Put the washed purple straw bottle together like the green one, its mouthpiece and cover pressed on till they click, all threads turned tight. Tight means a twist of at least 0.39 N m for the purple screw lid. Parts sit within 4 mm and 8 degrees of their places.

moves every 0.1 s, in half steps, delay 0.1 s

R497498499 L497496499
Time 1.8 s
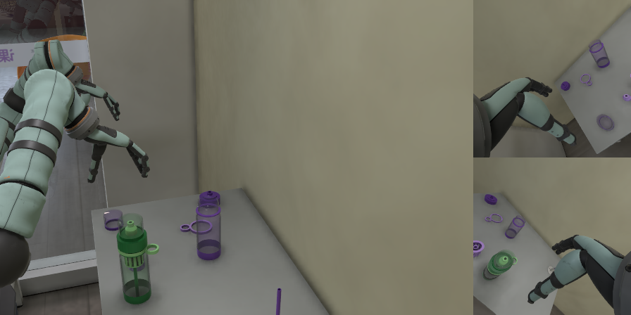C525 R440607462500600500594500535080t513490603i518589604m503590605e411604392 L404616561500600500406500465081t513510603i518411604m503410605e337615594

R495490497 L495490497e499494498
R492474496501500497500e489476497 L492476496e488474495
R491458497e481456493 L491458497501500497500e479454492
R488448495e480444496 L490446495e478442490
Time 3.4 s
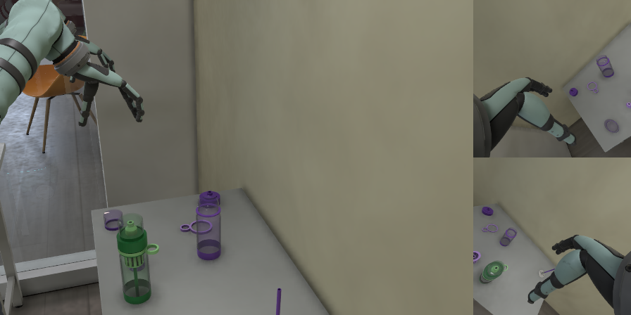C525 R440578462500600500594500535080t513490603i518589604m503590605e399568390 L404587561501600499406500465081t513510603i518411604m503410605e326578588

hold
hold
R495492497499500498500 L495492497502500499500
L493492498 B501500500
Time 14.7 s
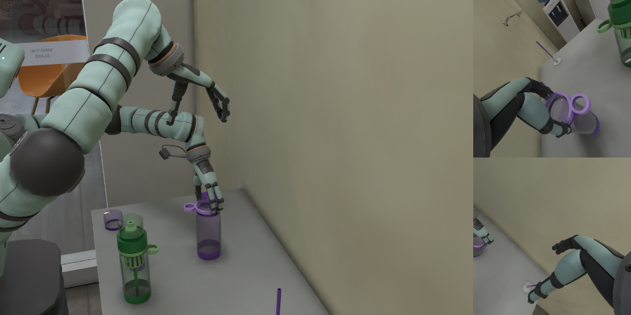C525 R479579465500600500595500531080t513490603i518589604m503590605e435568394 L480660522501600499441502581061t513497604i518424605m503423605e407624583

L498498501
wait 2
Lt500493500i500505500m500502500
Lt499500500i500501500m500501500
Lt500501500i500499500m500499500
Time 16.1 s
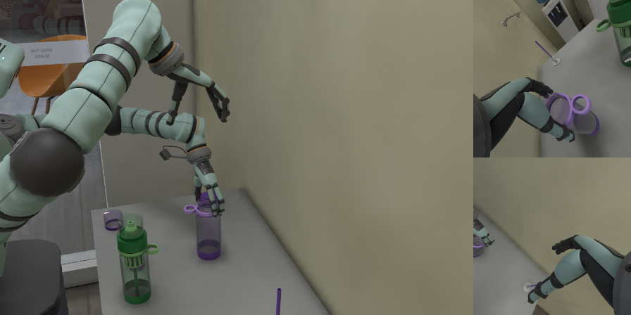C525 R479579465500600500595500531080t513490603i518589604m503590605e435568394 L480659522501600499442502581078t512506604i518416605m503415605e407623583

L493442498
L462440491500496500500
L427452482500492500500
L407470478500490500500
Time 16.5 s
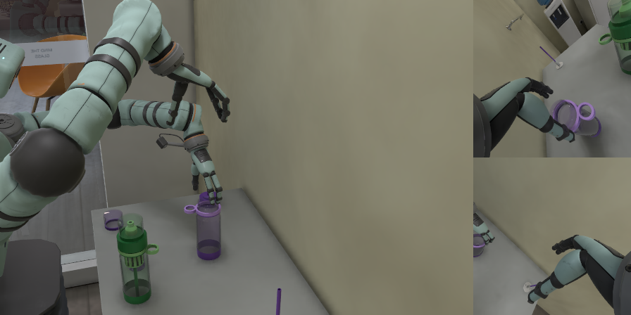C525 R480579465500600500595500531080t513490603i518589604m503590605e435568394 L475649520501600499440502580078t512506604i518416605m503415605e404616586

L400488476500490500500
L400508476500488500500e462480533
L403526474499488503500
L412544476499490503500
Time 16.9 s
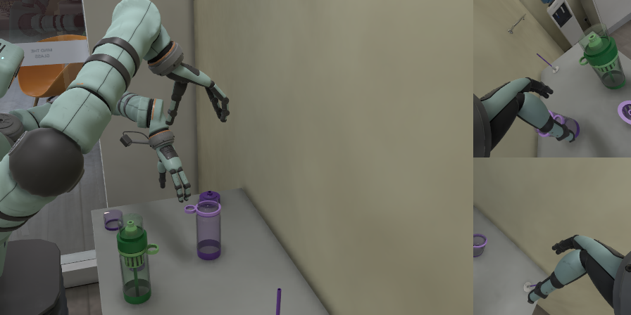C525 R479579465500600500595500531080t513490603i518589604m503590605e435568395 L454648515502600499433502575078t512506604i518416605m503415605e396612594

L422560479501490502500
L434570484501490502500
L447572486498492501500
L461562489498494501500
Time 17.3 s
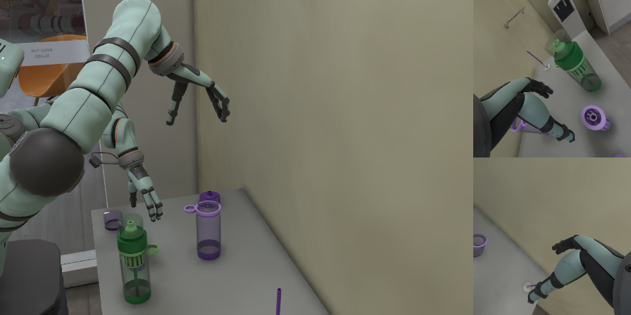C525 R479579465500600500595500531080t513490603i518589604m503590605e435568395 L438662511502600499428502569078t512506604i518416605m503415605e393619596

L472546492500494500500
L486526496
L495506497
L497498499
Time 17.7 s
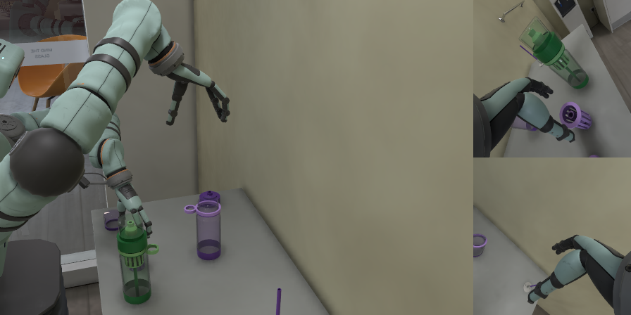C525 R479579465500600500595500531080t513490603i518589604m503590605e435568395 L434671509502600499425502567078t512506604i518416605m503415605e393624596

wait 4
L498498501
L498500501
hold
hold
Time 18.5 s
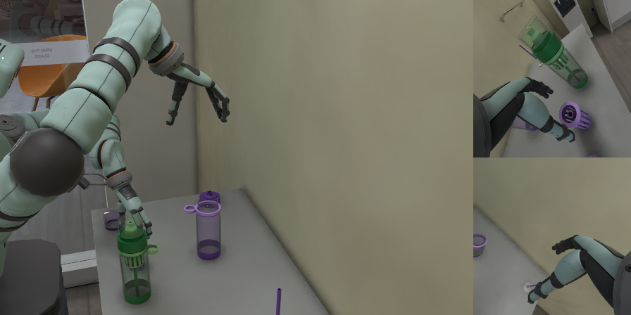C525 R479579465500600500595500531080t513490603i518589604m503590605e435568395 L434671509502600499425502567078t512506604i518416605m503415605e393624596

hold
L497514499t500494500i500506500m500505500
L495532497
L497542497m500505500
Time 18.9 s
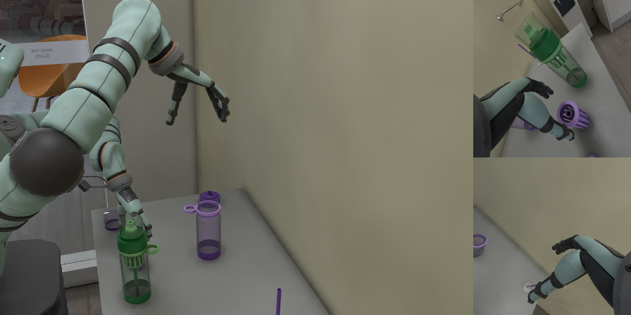C525 R479579465500600500595500531080t513490603i518589604m503590605e435568395 L434675509501600499425502567069t513502604i518421605m503419605e393627596

L497544499t500495500i500503500m500502500
L498538501t500499500i500500501m500501500
L498526501i500499500
L497514499i500499500
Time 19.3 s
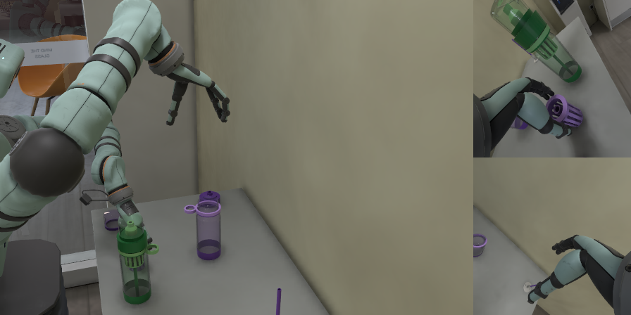C525 R479579465500600500595500531080t513490603i518589604m503590605e435568395 L434684509501600499425502567065t513499604i518422606m503421605e392634595

L497506499t500501500
hold
L498498501
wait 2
Lt500496500i500503500m500503500
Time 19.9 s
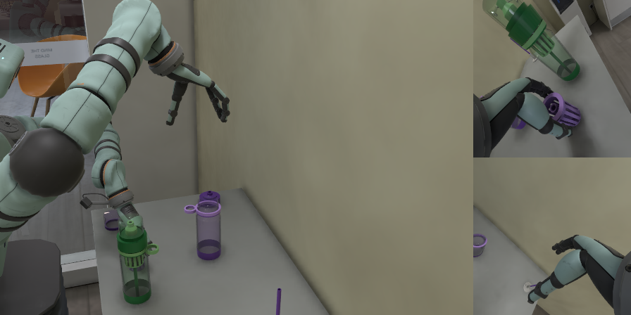C525 R479579465500600500595500531080t513490603i518589604m503590605e435568395 L434685509502600499425502567066t513500604i518422605m503421605e392635595

Lt500491500i500508500m500509500
Lt500487500i500512500m500512500
Lt500488500i500512500m500512500
Lt500498500i500501500m500501500
Lt500495500i500503500m500501500
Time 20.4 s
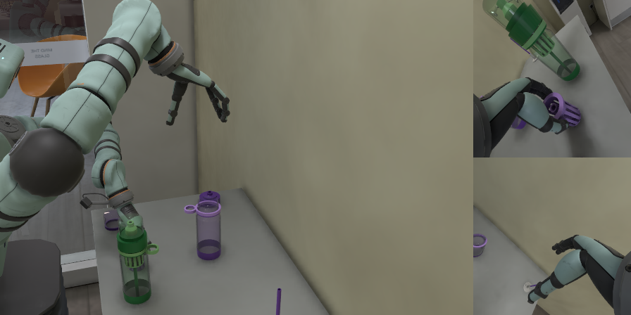C525 R479579465500600500595500531080t513490603i518589604m503590605e435568395 L434685509502600499425502567041t513487604i518434605m503434605e392635595

Lt501492499i500505499m500502499
hold
Lt500493499i500506499m500503499
Lt500493499m500503500
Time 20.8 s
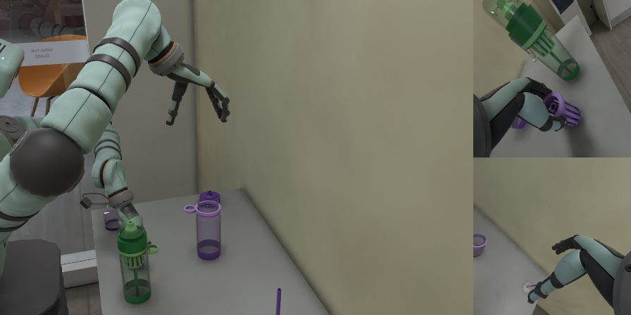C525 R479579465500600500595500531080t513490603i518589604m503590605e435568395 L434685509502600499425502567038t513485604i518434605m503434605e392635595

hold
L497492499
L497466499
L500434500
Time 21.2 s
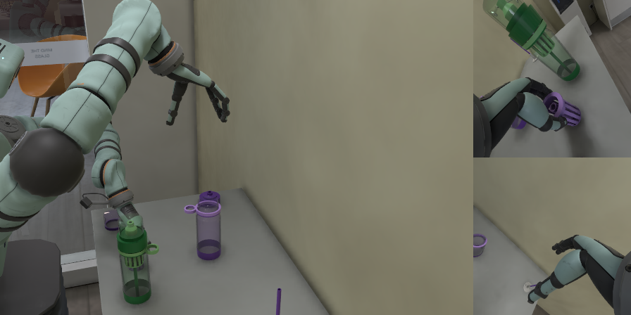C525 R479579465500600500595500531080t513490603i518589604m503590605e435568395 L434684509501600499425502567038t513485604i518434605m503435605e392633595

L504412501501500502500
L509398503
L518394505
L527396506
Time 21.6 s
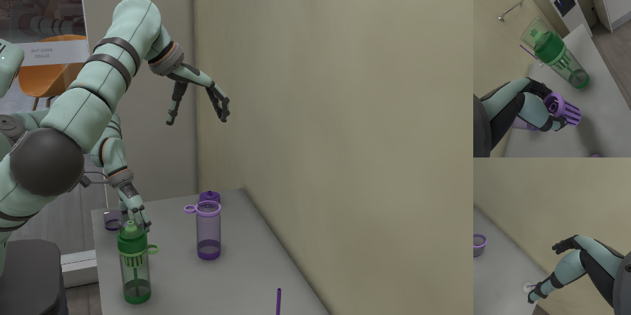C525 R479579465500600500595500531080t513490603i518589604m503590605e435568395 L436664510501600499425501567038t513485604i518434605m503435605e394616596

L539402511
L551410515
L564424517
L578436521
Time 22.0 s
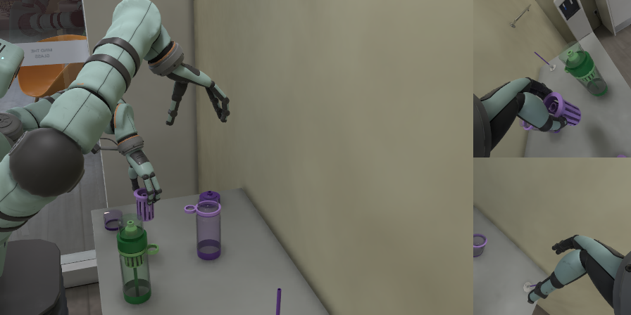C525 R479579465500600500595500531080t513490603i518589604m503590605e435568395 L446644512501600499426501567038t513485604i518434605m503435605e395605593

L590454524
L594472524
L593488527
L588502524
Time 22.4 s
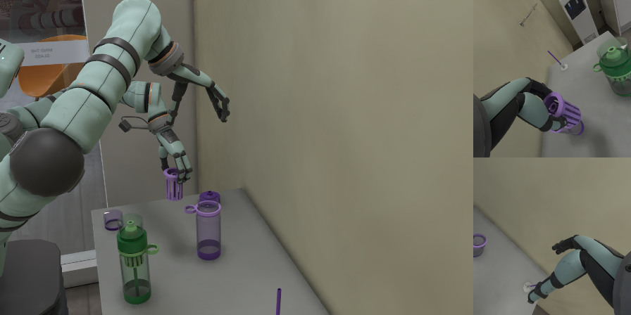C525 R480579465500600500595500531080t513490603i518589604m503590605e435568395 L466635518500600499426501567038t513485604i518434605m503435605e402605587

L569510520
L547510514
L526506508
L509502503
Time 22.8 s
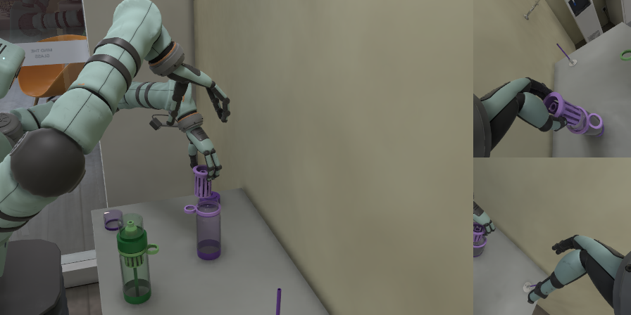C525 R480579465500600500595500531080t513490603i518589604m503590605e435568394 L480637522500600499426501567038t513485604i518434605m503435605e407608583

hold
hold
L498498501
hold
hold
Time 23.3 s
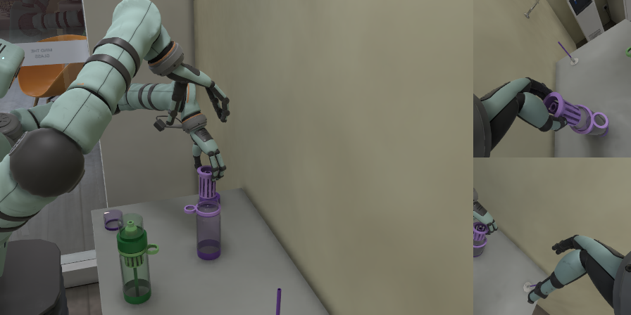C525 R479579465500600500595500531080t513490603i518589604m503590605e435568394 L481637522501600499425501567038t513485604i518434605m503435605e407609582

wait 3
L496504499501500496500
L496512499499500492500
L496516499
L496516499499500496500
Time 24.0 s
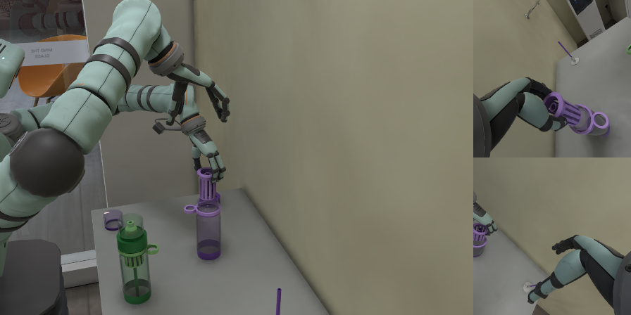C525 R479579465500600500595500531080t513490603i518589604m503590605e435568394 L480640522504600499425504567038t513485604i518434605m503435605e406611584

L496522499
L497528499
L497532499
L498536501
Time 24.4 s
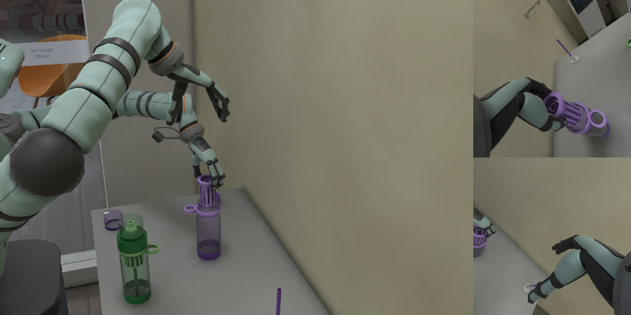C525 R479579465500600500595500531080t513490603i518589604m503590605e435568394 L480645522505600499425505566038t513485604i518434605m503435605e405614585

L498534501
L498528501
L496516499
L496508499
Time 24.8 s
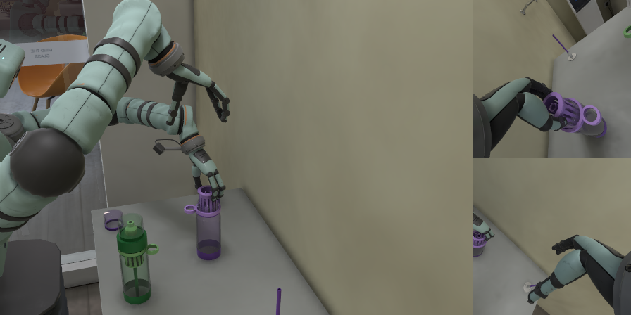C525 R479579465500600500595500531080t513490603i518589604m503590605e435568394 L480653522505600499426505567038t513485604i518434605m503435605e405618585

hold
hold
R513522487500502500500t500502501i500498501m500497500 Lt501495500i499505500
R532548475500504500500t500508501i500492501m500492500 Lt500498500i500502500m500501500
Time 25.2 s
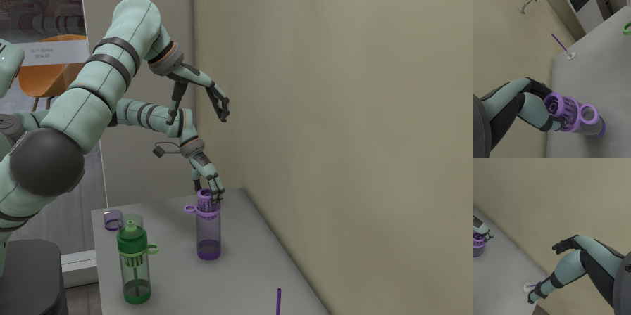C525 R480579465500600500595500531080t513490603i518589604m503589605e435569393 L480654522505600499426505567038t512485604i518434605m503435605e405618585

R543566465500506500500t500511501i500489501m500488500 L500498500500502500500t500501500i500499500m500499500
R548576459500508500500t500513500i500488500m500488500 Lt500501500i500498500m500498500
R547578457500508500500t500511500i500489500m500488500 Lt500502500i500498500m500498500
R548578459500508500500t500512500i500489500m500488500 L496500501t500502500i500498500m500497500
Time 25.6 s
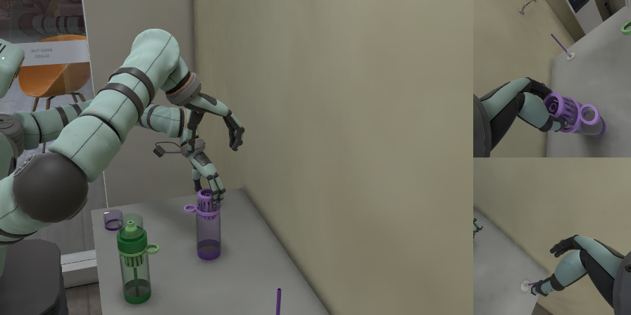C525 R490595457500600500597500526060t513503605i518575605m503576605e438578386 L480654522505600499426505567041t512486604i518433605m503434605e405619585

R548580461500508500500t500514500i500489500m500488500 L496502501t500507500i500495500m500494500
R548580461499508498500t500512500i500489500m500488500 Lt500514500i500490500m500489500
R548580461499508498500t500503500i500497500m500499500 L498496501t501522499i500485500m500486500
R548580459500508500500t501518495i500487497m500493498 L499488503t501524496m500485500
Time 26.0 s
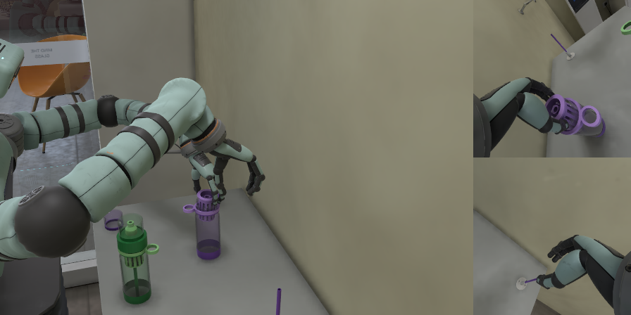C525 R501613448500600500598500520032t513517605i518562606m503562605e439586381 L480654522505600499426505567059t512496605i518425605m503425605e405619585

R548580459500508500500t500502500i500496500m500496500 L501470510500500500500i500491499
R547580462499508498500t500502500i500497500m500498500 L504456524501500502500t500503500
R543578465499508498500t502516495i499488497m500493499 L508462552t500496502
R538572467500506500500t500498501i500501500m500499500 L515474579501500502500t500494502
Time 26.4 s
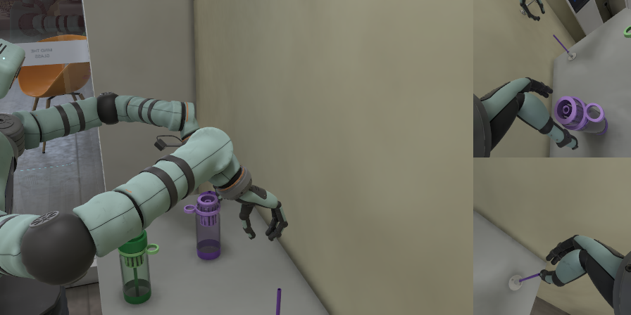C525 R512632439500600500599500514021t513523604i518556605m503558605e441594379 L481648526504600499426504567081t513514602i518413605m503413605e404615586

R530556476500506500500 L519488593501498504500
R522540483 L519498593501498504500
R511522490501502497500 L517504587501498504500
R501506497 L515508579501498504500
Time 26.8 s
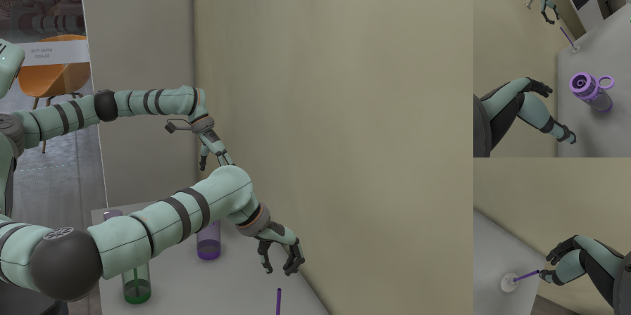C525 R519644434499600500599501511022t513522605i518557605m503557605e442598379 L486646545502600499425502567081t513508604i518413605m503412605e402616589

L512510563
L508510546
L504506524
R498498501 L499500509
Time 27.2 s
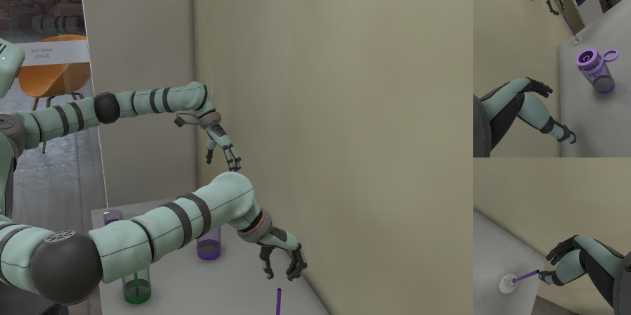C525 R519644434500600500599500510023t513521605i518557605m503557605e442598378 L489649558500600500425500566081t513508604i518413605m503412605e402618589

hold
hold
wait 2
R496494499
R494492500
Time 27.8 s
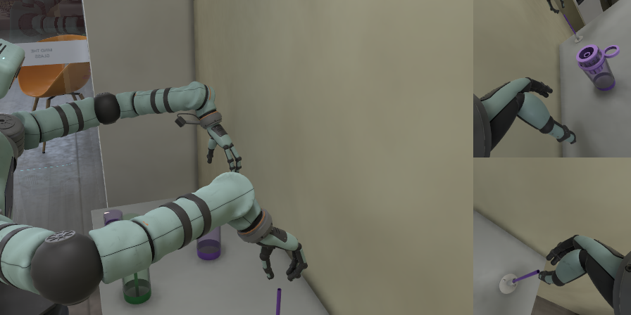C525 R519645434500600500599500510023t513521605i518557605m503557605e442598378 L489649558500600500425500566081t513508604i518413605m503412605e402618589

hold
hold
hold
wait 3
R498510501
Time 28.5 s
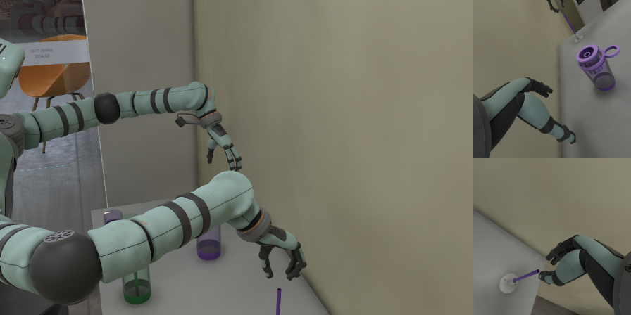C525 R519644434500600500599500510023t513521605i518557605m503557605e442598378 L489649558500600500425500566081t513508604i518413605m503412605e402618589

R498522501498500501500
R498530501
R498530501
R498524501
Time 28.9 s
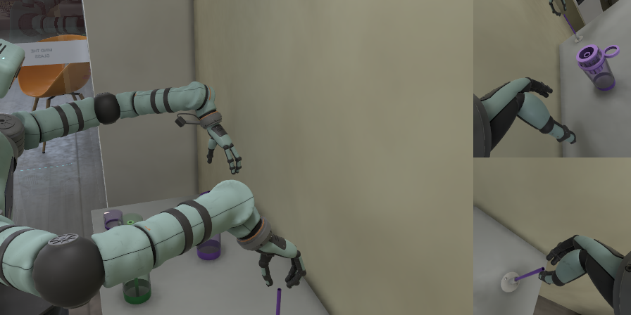C525 R519651434500600499599500510023t513521605i518557605m503557605e443600378 L489649558500600500425500566081t513508604i518413605m503412605e402618589

R498516501
R498508501
R497504499
hold
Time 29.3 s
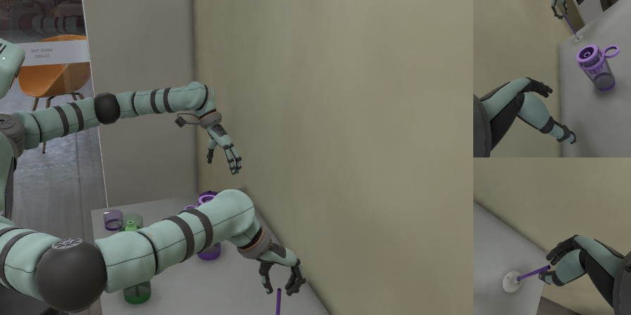C525 R519654434500600500599500511023t513521605i518557605m503557605e443601378 L489649558500600500425500566081t513508604i518413605m503412605e402618589

hold
R496496501
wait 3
Rt500506500i500496500m500496500
hold
Rt500506500i500496500m500495500
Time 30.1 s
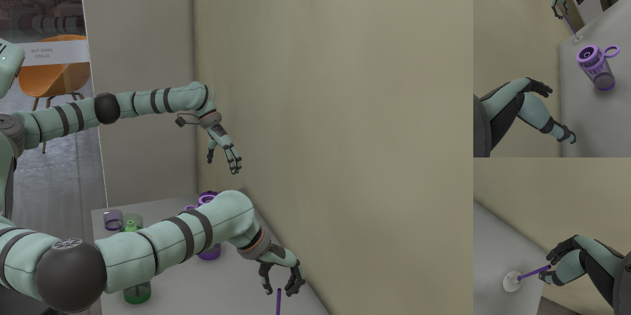C525 R519654434500600500599500510019t513524605i518555605m503555605e443601378 L489649558500600500425500566081t513508604i518413605m503412605e402618589

Rt500506500i500496500m500495500
Rt500505500i500496500m500495500
Rt500505500i500496500m500495500
Rt500505500i500495500m500495500
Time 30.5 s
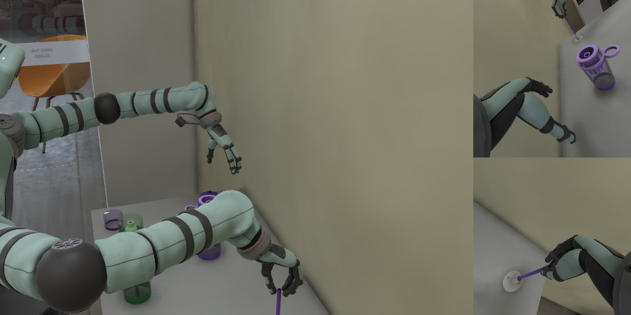C525 R519654434500600500599500510007t513530605i518551605m503549605e443601378 L489649558500600500425500566081t513508604i518413605m503412605e402618589

Rt500506500i500495500m500495500
Rt500501499i500495500m500500499
Ri500495500m500501499
Rt500507498i500498499m500497499
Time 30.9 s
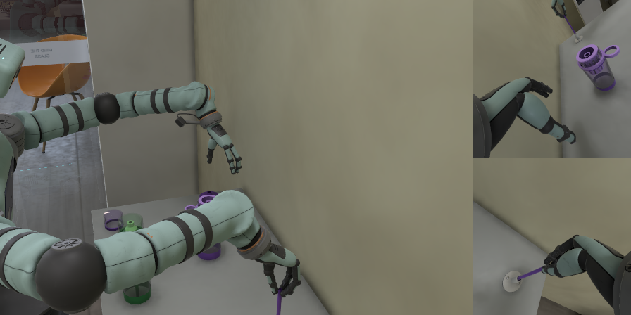C525 R519654434500600500599500510001t513532605i518546606m503547605e443601378 L489649558500600500425500566081t513508604i518413605m503412605e402618589

Rt500510497i500498498
Rt500508498i500500499
Ri500499499m500496498
Ri499498499
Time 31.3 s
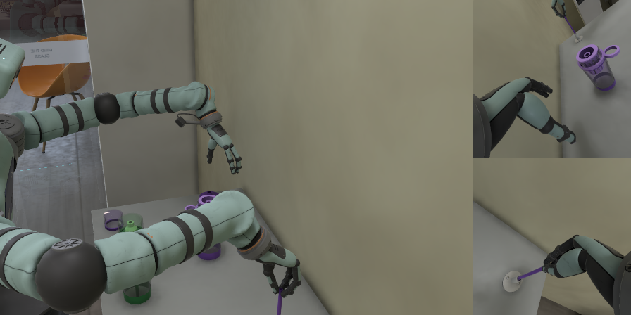C525 R519654434500600500599500510000t514535604i518546605m503547606e443601378 L489649558500600500425500566081t513508604i518413605m503412605e402618589

Rt499505499m501496498
hold
R498480501
R498452501
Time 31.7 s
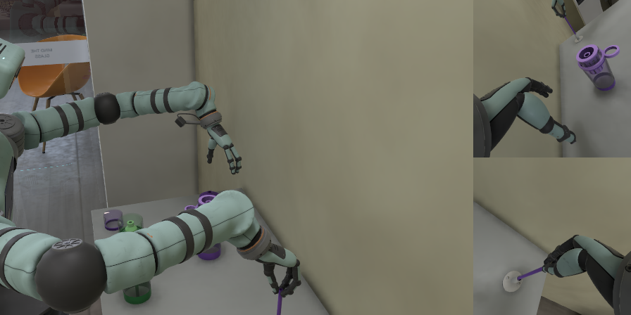C525 R519653434500600499599500510000t514535605i517546605m503547605e443601378 L489649558500600500425500566081t513508604i518413605m503412605e402618589

R496430501
R495420504
R490424520
R479436545
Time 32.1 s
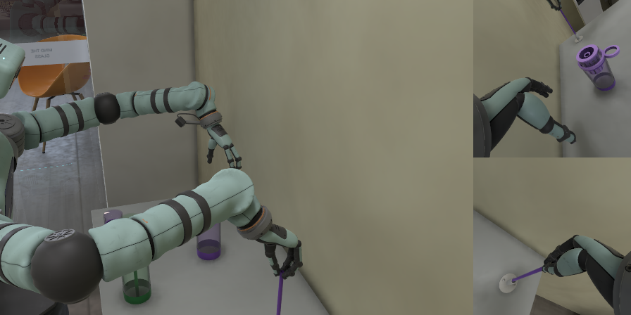C525 R519639435500600500599500510000t514535605i517546605m503547605e442595380 L489649558500600500425500566081t513508604i518413605m503412605e402618589

R472446564
R470452571
R468454571e514468544
R466456572e515472546
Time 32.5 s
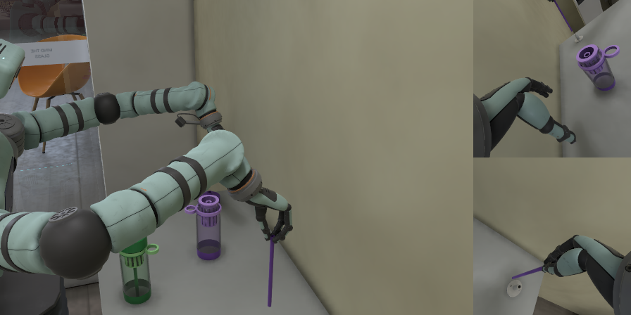C525 R513628448500600499599500510000t514535605i517546605m503547605e445589387 L489649558500600500425500566081t513508604i518413605m503412605e402618589

R466456572e516476549
R467460574
R467462574
R467462574
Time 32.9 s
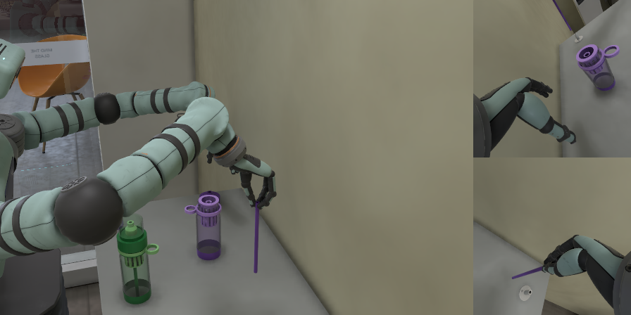C525 R506619464500600499599500510000t514535605i517546605m503547605e447584398 L489649558500600500425500566081t513508604i518413605m503412605e402618589

R467462574
R465466574
R465468574502500499500
R465468574
